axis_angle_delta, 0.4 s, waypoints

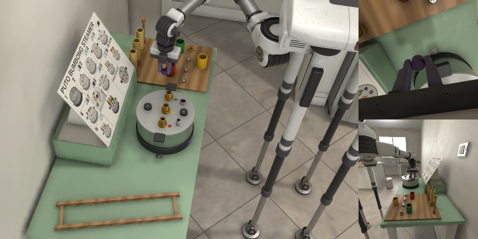R 641 -4 165, 1 0 -100, -99 11 -1, 24. Base. Camera 437 1314 1481, 6 -63 -77, -99 -16 5

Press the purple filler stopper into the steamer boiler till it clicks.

position: -5.3 7.0 3.5; rotation: 0.00 0.02 1.00 15.0; gripper: 0.0
base: 0.0 0.0 0.0
